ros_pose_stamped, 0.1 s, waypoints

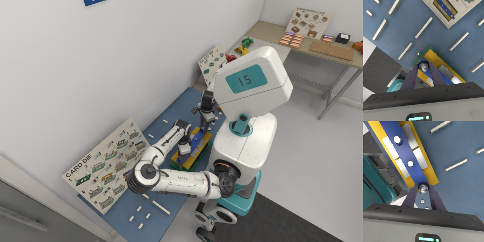R 279 -121 1015, 0 0 -100, 79 -61 0, 37. L 289 123 1015, 0 0 -100, 74 -68 0, 39. Base. Camera 39 569 1896, 33 -57 -75, -86 -51 2
right_pose: {position: {x: 0.2787, y: -0.1210, z: 1.0146}, orientation: {x: 0.898, y: 0.440, z: -0.001, w: 0.002}}
right_gripper: {position: 0.0370}
left_pose: {position: {x: 0.2893, y: 0.1232, z: 1.0150}, orientation: {x: -0.916, y: -0.402, z: 0.000, w: 0.000}}
left_gripper: {position: 0.0386}
base: {forward: 0.0000, left: 0.0000, turn_left: 0.000}

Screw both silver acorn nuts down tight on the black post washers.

right_pose: {position: {x: 0.2787, y: -0.1213, z: 1.0145}, orientation: {x: 0.898, y: 0.440, z: -0.001, w: 0.002}}
right_gripper: {position: 0.0000}
left_pose: {position: {x: 0.2886, y: 0.1227, z: 1.0157}, orientation: {x: -0.916, y: -0.401, z: 0.000, w: 0.000}}
left_gripper: {position: 0.0000}
base: {forward: 0.0002, left: 0.0000, turn_left: 0.000}
